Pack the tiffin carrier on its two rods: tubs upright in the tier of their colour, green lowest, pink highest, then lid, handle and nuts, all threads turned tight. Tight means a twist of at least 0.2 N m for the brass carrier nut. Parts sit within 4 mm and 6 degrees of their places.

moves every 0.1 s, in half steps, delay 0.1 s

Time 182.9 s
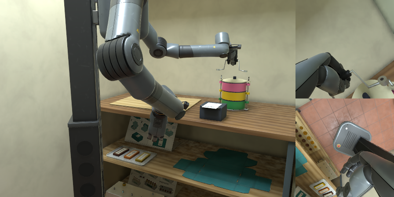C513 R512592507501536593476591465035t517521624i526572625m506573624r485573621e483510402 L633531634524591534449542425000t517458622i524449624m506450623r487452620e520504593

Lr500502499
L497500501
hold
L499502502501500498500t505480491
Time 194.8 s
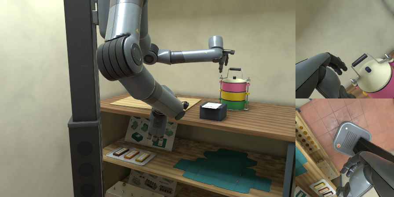C513 R512591507501536593476591465035t517521624i526572625m506573624r485573621e483510401 L605536625512591540456540420056t517490624i527418625m506417625r487460567e500517592

L402524513487482501500t500490500i499511500m500511500
L402530520489482502500t500491500i500505500m500505500
L404536524489484502500t499500500
L406538528487484501500t500492499i500506499m500506499r500500498
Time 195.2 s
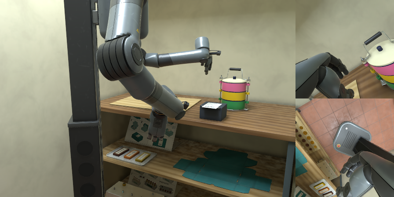C513 R512591507500536593476591465035t517521624i526572625m506573624r485573621e483510401 L581544629507595531468532411037t517480624i526427625m506427625r487460567e483521591

L409540528487484501500t500498500i500502500m500502500r500500499
L409540528489484502500t501492499i500505499m500504499r500500499e428502495
L410540529489484502500t500501500i500499500m500499500r500500501e428498495
L409540530487484501500e429496488
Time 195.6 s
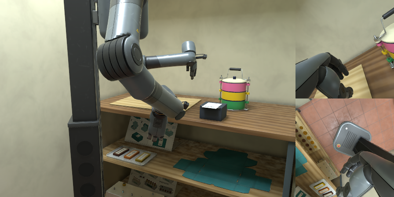C513 R512591507501536593476591465035t517521624i526572625m506573624r485573621e483510401 L563551634503597524477524406027t517475623i526431624m506430624r487460566e466522589

L409538528488484499500e431494484
L409538528490486500500
L408540529490486500500
L409540528488484499500
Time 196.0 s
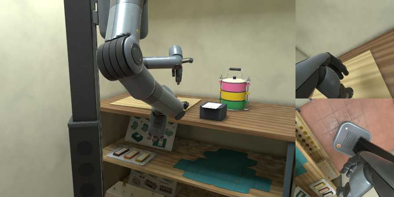C513 R512591507501536593476591465035t517521624i526572625m506573624r485573621e483510401 L542560640502599516488516402031t517477623i526429624m506429624r487460567e451520585

L409540528487484501500
L409540528489486502500e446482483
L409540528490486500500e450480485
L410540529488484499500e456482482
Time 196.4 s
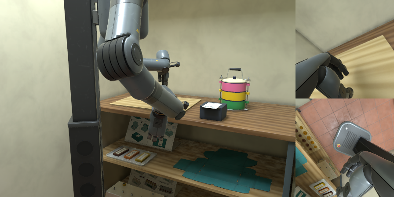C513 R512591507501536593476591465035t517521624i526572625m506573624r485573621e483510401 L522569646500600507499507400032t517477623i526429624m506429624r487460567e439517581

L424552523490486500500e471488483
L448572516493490500500e489498488
L473578508496494499500e506506492
L492566502e515510496
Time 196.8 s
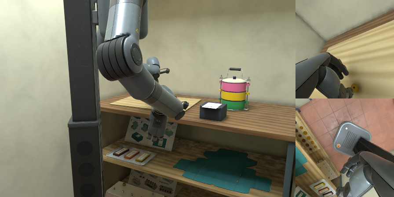C513 R512591507501536593476591465035t517521624i526572625m506573624r485573621e483510401 L509585649500600500508500400032t517477623i526429624m506429624r487460567e436516578

L500542500
L501518498
hold
L500498500
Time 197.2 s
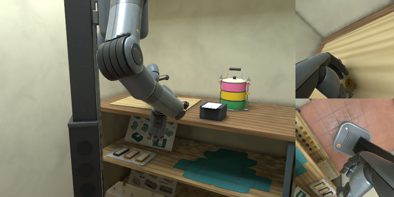C513 R512591507501536593476591465035t517521624i526572625m506573624r485573621e483510402 L510589649500600501507501400032t517477623i526429624m506429624r487460567e437517577

hold
hold
hold
L502498501
hold
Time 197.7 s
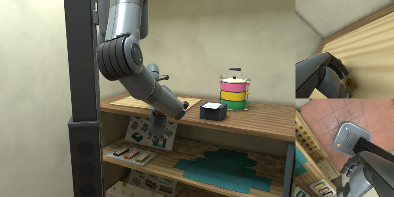C513 R512591507501536593476591465035t517521624i526572625m506573624r485573621e483510402 L510589649500600501507501400032t517477623i526429624m506429624r487460567e438517578

hold
hold
L496514502499498502500
L494528505
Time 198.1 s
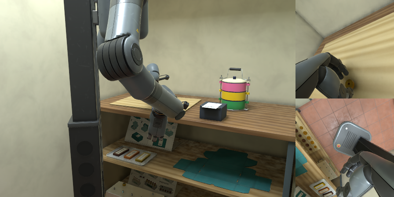C513 R512591507501536593476591465035t517521624i526572625m506573624r485573621e483510402 L509591650500600500508500400032t517477623i526429624m506429624r487460567e438517578

L495530504
L497526501
L500516500
hold
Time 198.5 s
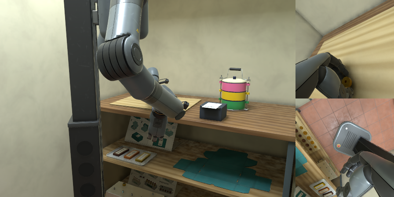C513 R512591507501536593476591465035t517521624i526572625m506573624r485573621e483510402 L509595650500600500508500400032t517477623i526430624m506429624r487460567e440518578

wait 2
Lt500498500i500501500m500502500
Lt500496500i500504500m500505500
L500504500
Lt500496500m500505500
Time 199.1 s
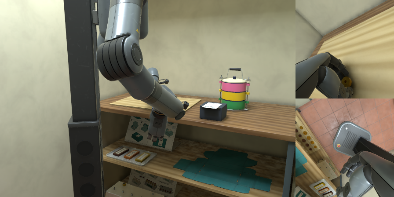C513 R512591507501536593476591465035t517521624i526572625m506573624r485573621e483510402 L509595650500600500508500400026t517475623i525432624m506434624r487460567e440518578

Lt500496500i500504500m500505500
Lt500496500i500504500m500505500
Lt500495500i500504500m500505500
Lt500495500i500504500m500505500
